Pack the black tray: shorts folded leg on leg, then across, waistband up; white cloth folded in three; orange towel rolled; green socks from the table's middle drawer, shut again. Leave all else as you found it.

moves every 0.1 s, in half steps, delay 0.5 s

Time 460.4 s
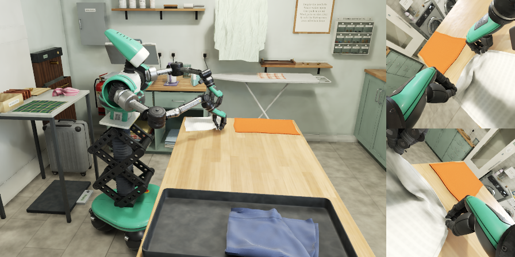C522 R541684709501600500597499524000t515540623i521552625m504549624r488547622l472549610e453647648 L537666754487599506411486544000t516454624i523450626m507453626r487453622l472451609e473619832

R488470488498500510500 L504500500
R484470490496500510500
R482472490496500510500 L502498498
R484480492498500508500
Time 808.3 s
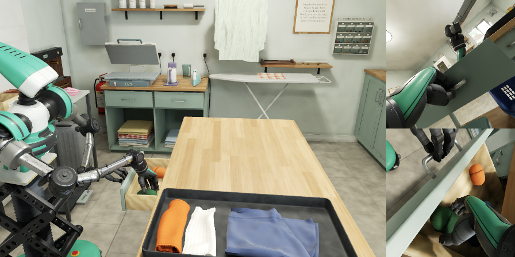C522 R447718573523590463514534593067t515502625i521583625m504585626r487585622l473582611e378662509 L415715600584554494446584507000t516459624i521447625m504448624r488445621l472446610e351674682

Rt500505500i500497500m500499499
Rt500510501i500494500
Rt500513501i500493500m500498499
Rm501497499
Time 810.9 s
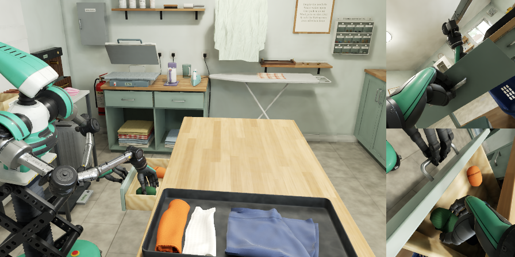C522 R447713574523590462514535593051t516507625i521573625m504572625r487568622l472590609e379661509 L415715600584554494446584507000t516459624i521447624m504448625r488445621l472447609e351674682

R498440500506498500500
R498442498506498500500
R498444498506498500500t499510500i500493500m500495499r500498499
R498446494510500496500
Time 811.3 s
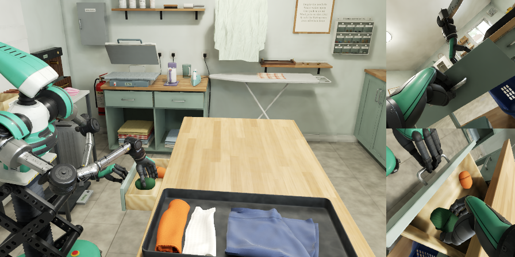C522 R446700574523591466513532594049t516508624i521573625m504572625r487568622l472590609e380657506 L415715600584554494446584507000t516459624i521447624m504448625r488445621l472447609e351674682

R498450490512500494500
R500452484514500492500
R504452480516500492500
R506454472516500492500 Li499508497
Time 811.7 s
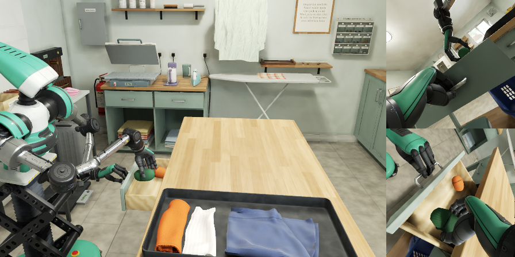C522 R446688574524593470512527595048t516509624i521573625m504571626r487568622l472590609e381654504 L415715600584554494446584507000t516459624i521447624m504448625r488445621l472447609e351674682

R507454466514500492500
R509454462514500490500e485492462
R511456458514500490500 Li500509496
R513458454516500492500
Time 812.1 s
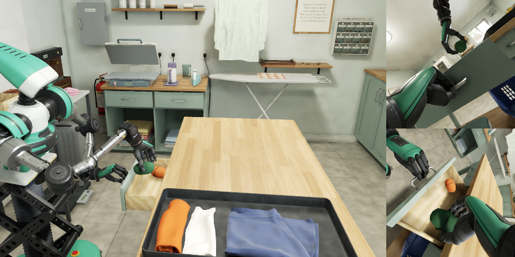C522 R446678571529594480513517598048t515508624i521572626m504571626r487567621l472590609e380653499 L415715600584554493446584507000t516459624i521447624m504448625r488445621l472447609e351674682

R515462450516500492500
R517462446514500492500 Li499508497
R517464446514500492500
R513472454512500494500
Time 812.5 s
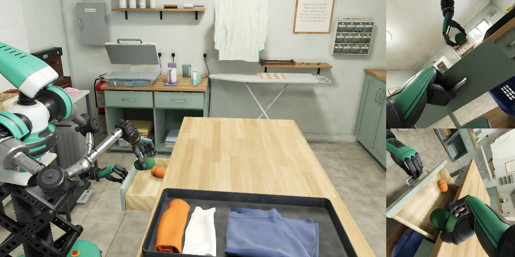C522 R449669564535593489513506599048t515509624i521572626m504570626r487567621l472590609e377652491 L415715600584554493446584507000t516459624i521447625m504448625r488445621l472447609e351674682

R508482468508500496500 Lt501472486
R504490484504500498500
hold
hold
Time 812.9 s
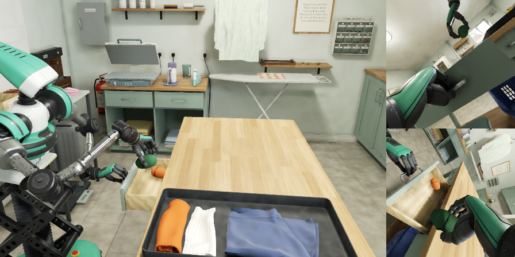C522 R452662554540592500513495599048t515509624i521572626m504570626r487567621l472590609e373652485 L415715600584554494446584507000t516459624i521447625m504448625r488445621l472447609e351674682

hold
L506496500
L518496500
Rr501500500 L532496498m500501499l502506498e518496494
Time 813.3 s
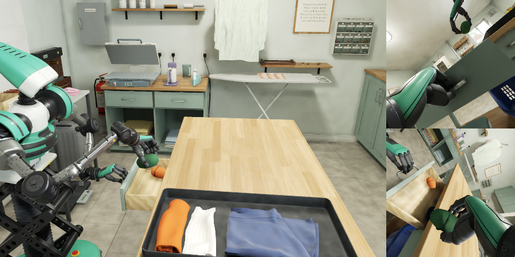C522 R454659549541591503513490599048t515509624i521572626m504570626r487567621l472590609e371652483 L415715600584554493446584507000t515459624i521447625m504448625r488445621l472447609e351674682

L546496499494500498500
R502500500 L552496497
L552496497496500498500m500501500
L550496497496500498500
L550496497
L550496497494500498500
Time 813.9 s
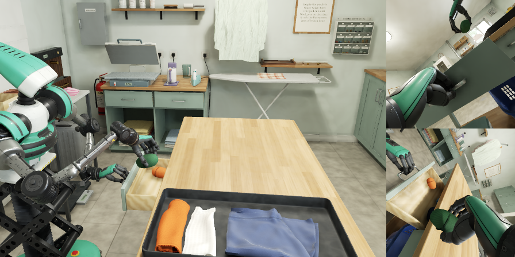C522 R453659550542591503513491599047t515509624i521572626m504570626r488568621l472590609e371652483 L418715600584554494446584507000t515459624i521447624m504448624r488446621l472447609e353674681

L550496497r500503499
L550496497494500498500
L550496497
L550496497496500496500e522498486
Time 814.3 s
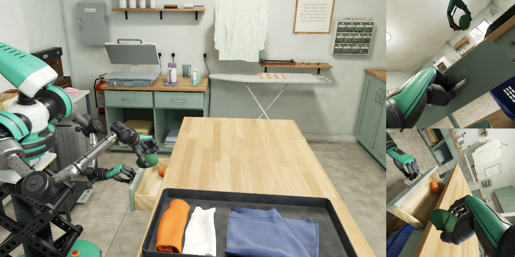C522 R453659550541591503513491599047t515509624i521572626m504570626r488568621l472590609e371652483 L428715599585553494447585507000t515459624i521447624m504448625r488446621l472447609e356674679

Rt501510500r499500500 L550496497e524496484
L550496497
L550496497494500498500
L550496497i500507498
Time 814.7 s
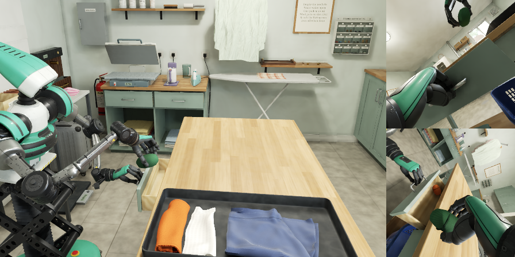C522 R453659550541591503513491599047t515509624i521572626m504570626r488568621l472590609e371652483 L436715598585552493448585506000t515459624i521447624m504448625r487445621l472447609e359675676

L550496497
L552496497496500498500
L550496497i499507497l503507497
L540496499494500498500
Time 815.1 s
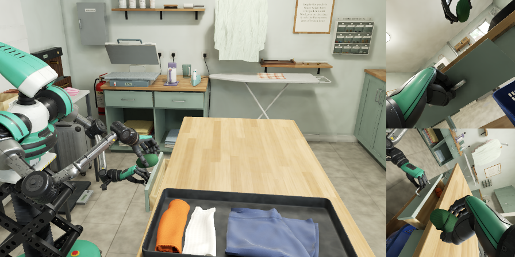C522 R453659550541591503513491599047t515509625i521572626m504570626r488568621l472590609e371652483 L445715598586551494450586507000t515459624i521447624m504448625r487445621l472447609e363675673

L530496498
L518496500
hold
hold
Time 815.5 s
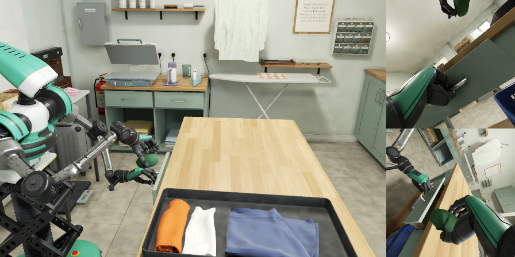C522 R453659550541591503513491599047t515509625i521572626m504570626r487568621l472590609e371652483 L455715597587549494451587507000t515459624i522447625m504448625r487445621l472447609e366675669

hold
hold
L504496502 B501500500
L500496504 B502499500
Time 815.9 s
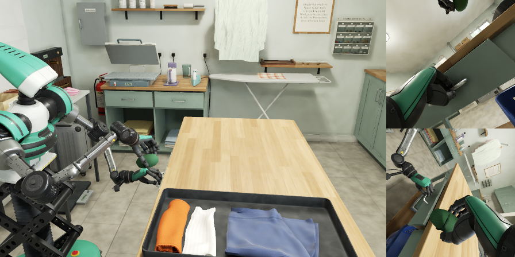C522 R453659550541591503513491599047t515509625i521572626m504570626r487568621l472590609e371652483 L459715596587549493451587506000t515459624i521447625m504448625r487446621l471447609e367675667

L498496506 B504498500
L496496508 B505498500
L494496508 B506497500
L492496510 B507497500
